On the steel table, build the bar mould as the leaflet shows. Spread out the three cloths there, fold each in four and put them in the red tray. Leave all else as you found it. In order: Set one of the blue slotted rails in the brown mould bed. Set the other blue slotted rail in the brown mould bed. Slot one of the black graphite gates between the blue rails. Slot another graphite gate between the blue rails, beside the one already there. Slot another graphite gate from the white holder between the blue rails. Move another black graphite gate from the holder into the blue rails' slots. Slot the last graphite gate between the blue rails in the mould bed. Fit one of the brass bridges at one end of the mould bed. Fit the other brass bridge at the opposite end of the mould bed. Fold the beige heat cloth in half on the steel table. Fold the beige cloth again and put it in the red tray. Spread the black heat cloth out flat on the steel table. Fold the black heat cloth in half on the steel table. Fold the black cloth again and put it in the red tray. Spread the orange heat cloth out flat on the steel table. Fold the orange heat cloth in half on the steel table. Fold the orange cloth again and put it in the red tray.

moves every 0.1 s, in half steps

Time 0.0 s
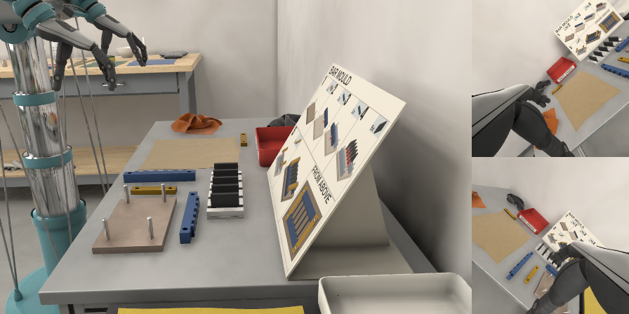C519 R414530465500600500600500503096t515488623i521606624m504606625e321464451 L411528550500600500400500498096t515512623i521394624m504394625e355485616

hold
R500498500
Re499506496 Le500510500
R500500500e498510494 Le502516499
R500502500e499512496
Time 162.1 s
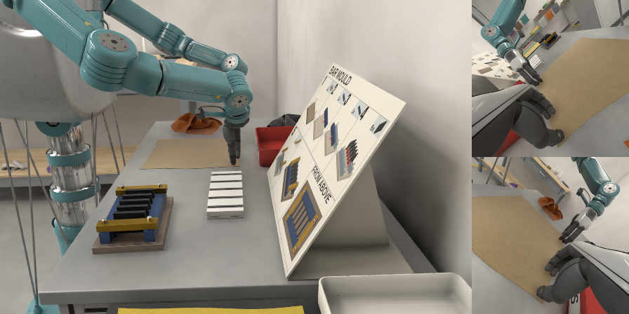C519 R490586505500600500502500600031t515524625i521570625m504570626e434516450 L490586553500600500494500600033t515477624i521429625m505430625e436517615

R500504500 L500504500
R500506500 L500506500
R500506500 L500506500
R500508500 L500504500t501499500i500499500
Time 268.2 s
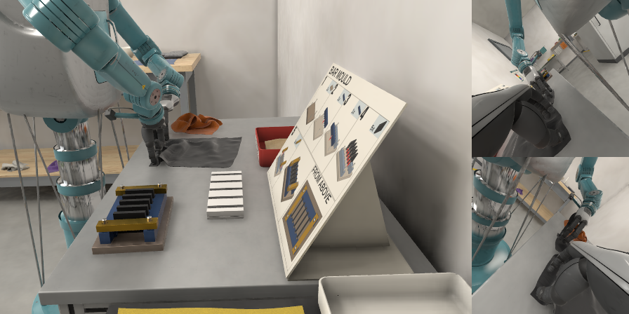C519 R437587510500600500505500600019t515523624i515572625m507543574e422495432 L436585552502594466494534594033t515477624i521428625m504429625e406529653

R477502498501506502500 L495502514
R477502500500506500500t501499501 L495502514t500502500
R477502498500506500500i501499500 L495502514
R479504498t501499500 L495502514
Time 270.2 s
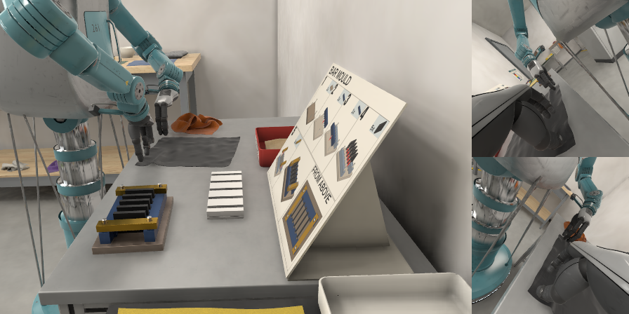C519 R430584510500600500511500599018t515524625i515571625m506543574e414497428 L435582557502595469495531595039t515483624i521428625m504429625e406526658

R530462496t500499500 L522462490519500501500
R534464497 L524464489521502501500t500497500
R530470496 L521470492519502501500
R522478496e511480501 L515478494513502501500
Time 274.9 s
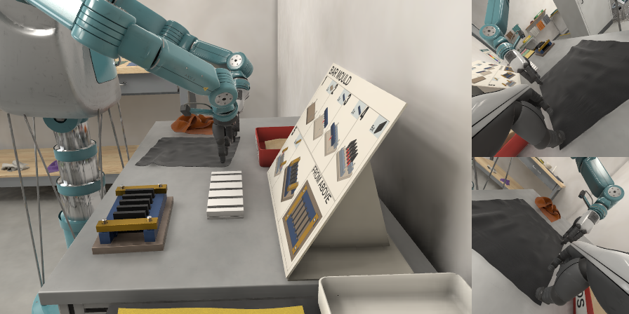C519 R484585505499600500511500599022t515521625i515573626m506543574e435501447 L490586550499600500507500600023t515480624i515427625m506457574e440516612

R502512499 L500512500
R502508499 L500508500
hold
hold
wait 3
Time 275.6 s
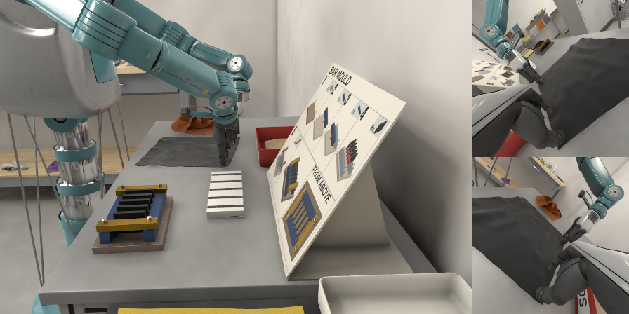C519 R484587505500600500511500599022t515521625i515573626m506543574e435502447 L490587550499600500507500600023t515480624i515427625m506457574e439517611

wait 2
L500502500
R500504500
R500508500 L500504500
R500508500 L500506500
R500508500
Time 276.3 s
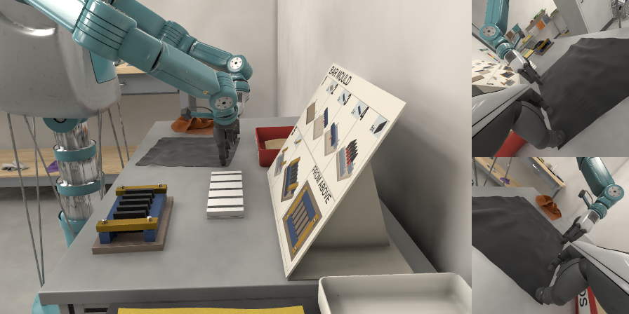C519 R484587505500600500511500599023t515520625i515573626m506543574e435502448 L490587550499600500507501600023t515480624i515427625m506457574e439516610

hold
hold
R499508498500500500500t500504500i500496500 L500506500t500497500i500502500
R501508502t500507500i500494500 L499506498t500494500i500504500
R499508504i500494500 L501506496
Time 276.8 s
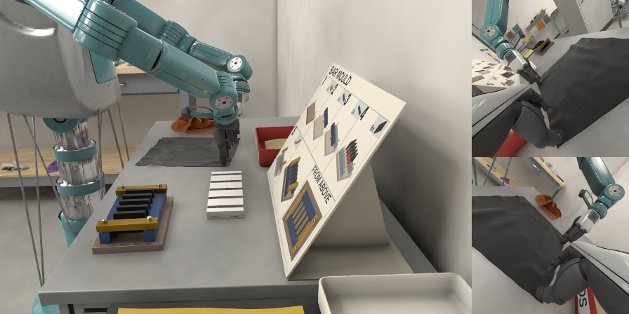C519 R485587506500600500511500599018t515523625i515570626m506543574e435502448 L490587549499600499507501600019t515477624i515429625m506457574e439517610

R500508506t500506500i500494500 L500506494t500495500i500504500
R500508506t500506500i500494500 L500506494t500496500i500504500
R500508506t500506500i500494500 L498506494t500496500i499504500
R500508506t500506500i501493500 L498506494t500496500i499504500
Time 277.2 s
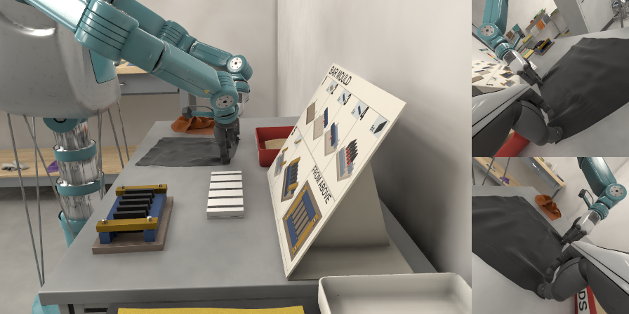C519 R485587507500600500511500599010t515528625i515563626m506543574e436502449 L490587548499600500507500600012t515472624i515434625m506457574e439516608

R500508506t500506500i501493500 L498506492t500496500i500504500
R500506506t500507499i501493499 L500506492t500496500i500504500
R499508504t500507499i501493499 L500508494t500496500i500504501
R500508506t501506500i501494500 L500506494t500495500
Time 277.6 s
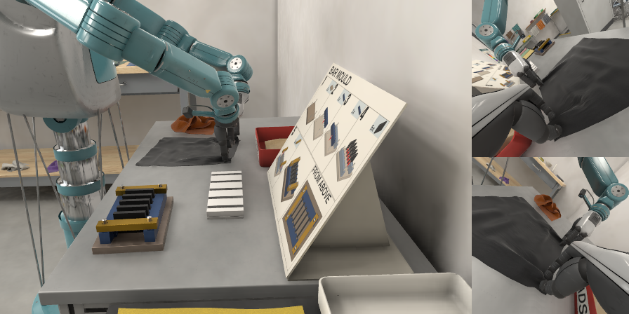C519 R485587509500600500511500599000t515535624i516557626m506543574e436502450 L490587547499600500507500600006t515469625i515439625m506457574e440516607

R500506506t500504500 L498506494t500495500i500504500
R500508506t500504500i501494499 L498508494t501495500i501505500
Rt500506500i501493498 Lt500495500i500505500
Rt501507498i501492498 Lt500495500
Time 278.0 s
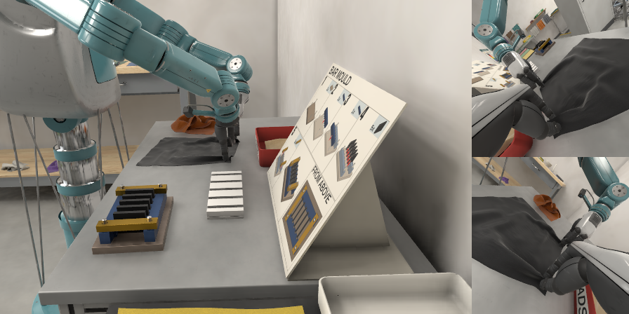C519 R485587510500600500511500599000t515537626i517553626m506543574e436502450 L490587545500600499507501600000t515464625i516446626m506457574e440516606

R498508501t502520492i503480491m500500497 Lt500494500i500505500
Rt504532485i506469484 Lt501493499i501505499
R498508499t504536483i506466481m500500497 Lt500497499i501506499
Rt504535483m500500497 Lt501490497i501508498
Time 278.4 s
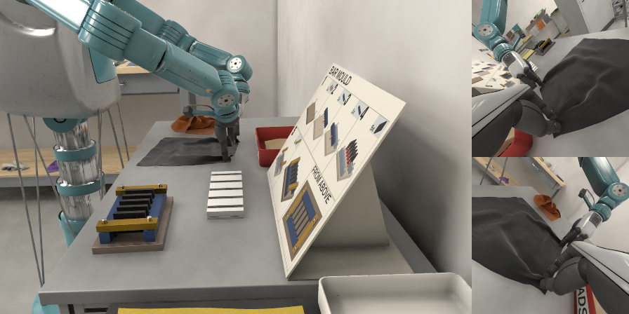C519 R485587510500600500511500599000t515537625i517551626m506543571e436502450 L490587545500600500507500600000t515463625i516446626m506457574e440516606

Rm500500497 Lt502478492i503520492m500500497
Rm500500497 Lt504466485i506530484
Rm500500497 Lt504463482i506533481m500500497
Rm500500497 L498506501t504464482m500500497
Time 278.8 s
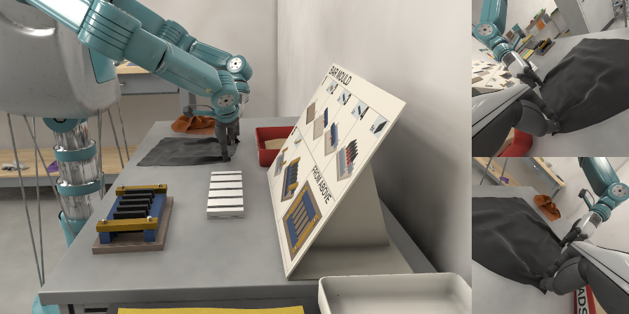C519 R485587510500600500511500599000t515537625i517551626m506543567e436502450 L490587545500600500507500600000t514461625i517447626m506457571e440516606

Rm500500497 Lm500500497
Rm500500497 Lm500500497
Lm500500497
Rm500501498 Lm500500497
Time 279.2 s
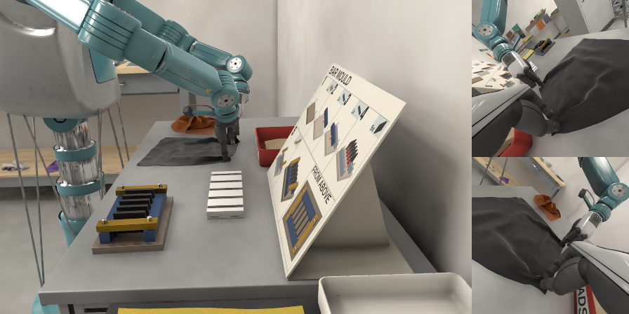C519 R485587510500600500511500599000t515537625i517551626m506543564e436502450 L490587545500600500507500600000t514461625i517447626m506456567e440516606

Lm500500497
R498504499499500498500m500501499 L498502501501500498500m500500497
R496498499 L498498501m500499498
R494488500498500494500 L496490501500500494500m500499498
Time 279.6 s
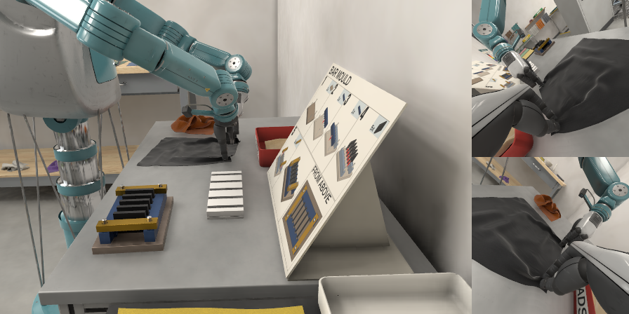C519 R485587510501600499511500599000t515537625i517551626m506545563e436502449 L490587545501600500507500600000t514461625i517447626m506456564e439516608

R492480500499500490500 L492480502499500490500m500499499
R486470502498500486500 L484470502498500486500
R478464502498500484500 L478464504497500482500
R469460502497500480500 L470460504498500478500
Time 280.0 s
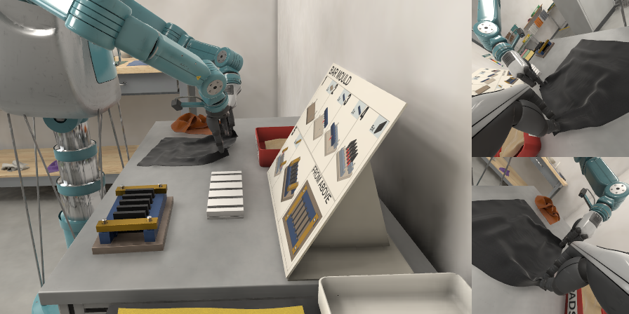C519 R482580510512599498511501599000t515537625i517551626m506545563e434496444 L487580546513599499507500600000t514461625i517447626m506455563e438518619

R462460504498500476500 L460460505498500476500
R454462506499498475500 L454462504495500474500
R448468508499498475500 L451466503495500474500
R446474506497500474500e453510463 L447472504497500474500
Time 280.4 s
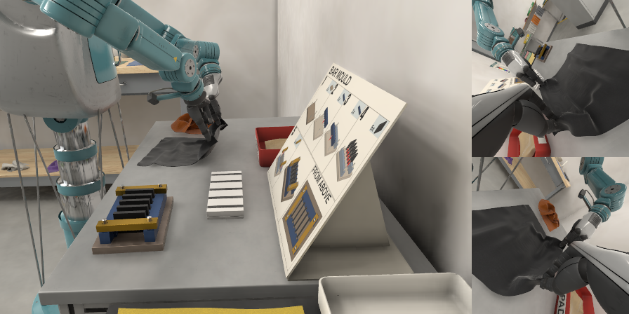C519 R472572511531595497510500599000t515537625i517551626m506545563e428490435 L478572547532595497506501600000t514461625i517447626m506455563e433520633

R446478506497500472500 L443478505497502474500
R446482506497500472500 L441484506497502472500
R443488505497500472500 L441488506497500472500
R445496505497500472500 L443496505497500474500
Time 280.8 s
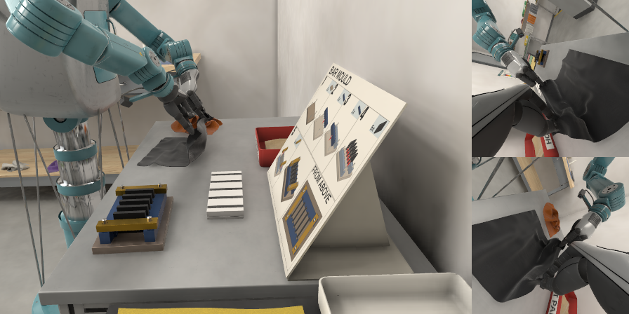C519 R461568513549587494511501599000t515537625i517551626m506545563e416497429 L466568548550587495507502600000t514461625i517447626m506455563e424525641

R446506506497500472500 L443506505497500474500
R446516506497500474500 L444518507498500476500
R448522506498500476500 L446524506498500476500
R450526505498500476500 L450528505498500478500
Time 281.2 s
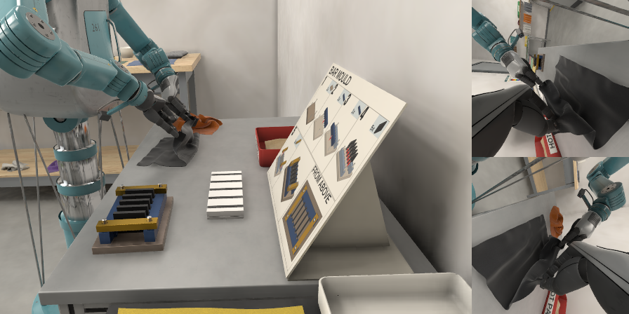C519 R450572514563577492511501599000t515538625i517551626m506545563e406505427 L455572549564576493507503600000t514461625i517447626m506455563e410532645

R452530507498500478500 L454530504499500480500e436526509
R458532505499500480500 L458532505499500480500e439522506
R464534504497500482500 L462534504499500482500
R468532503498498484500 L468534505500500484500
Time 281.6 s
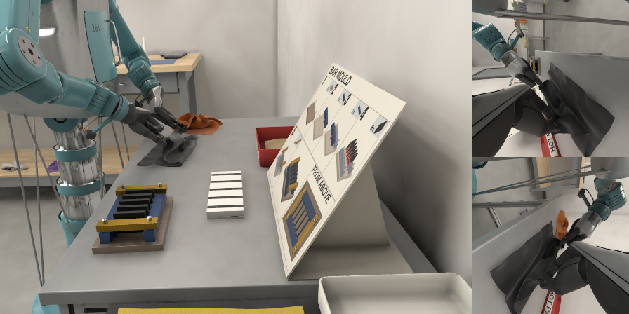C519 R442578515573567491511500599000t515538625i517551626m506545563e397513429 L447578550574567492508503600000t514461625i517447626m506455563e397537647

R472530503498498486500e480524512 L474530503498500486500
R480522501499500490500e488518509 L480522503499500490500
R488514503498500492500 L486514502500500494500
R494506502499500496500
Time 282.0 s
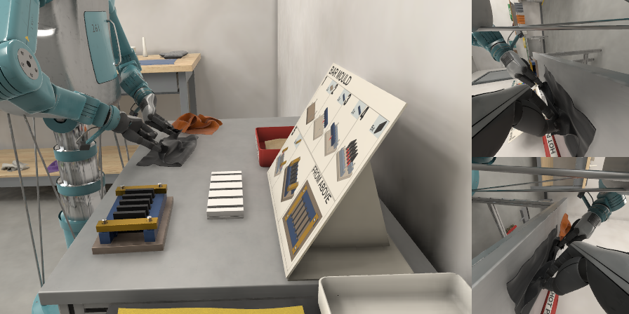C519 R438582515578562491511500599000t515538625i517551626m506545563e394517431 L443582551578562492508503600000t514461625i517447626m506455563e388540647

hold
hold
hold
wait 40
R500500500499500498500 L498500501499500496500
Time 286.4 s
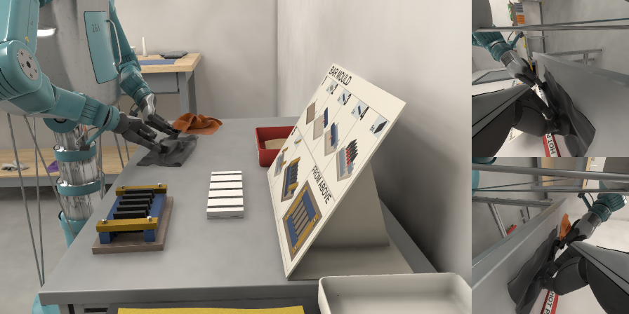C519 R438582515578562491511500599000t515538625i517551626m506545563e393517431 L443582551578562492508503600000t514461625i517447626m506455563e388540646

R498498501500500494500 L496498501498500492500
R494496502499500488500 L494496500499500488500
R490494501498500484500 L490496501498500484500
R490494501499500482500 L490494501497500482500
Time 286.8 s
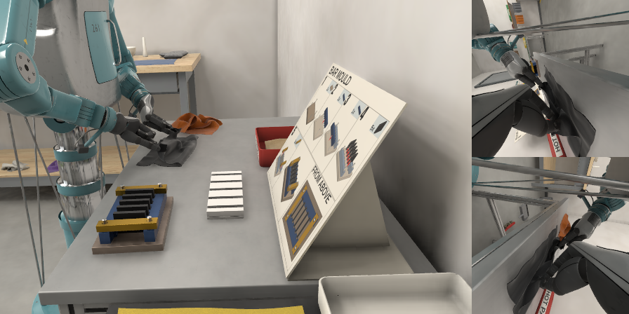C519 R437581515583555491511501599000t515538625i517551626m506545563e392519431 L442581551583555491508504600000t514461625i517447626m506455563e382540646

R490494503499500482500 L490494503497500482500
R494494502498500484500 L492494500498500484500
R496496501499502490500 L494496500499502490500
hold
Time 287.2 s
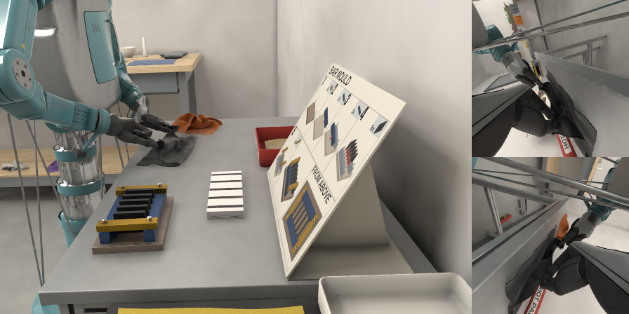C519 R436579515588546490511500599000t515538625i517551626m506545563e389521433 L441579551588546490509504599000t514461625i517447626m506455563e375541645

R500500500499500498500 L501500502499500498500
hold
hold
hold
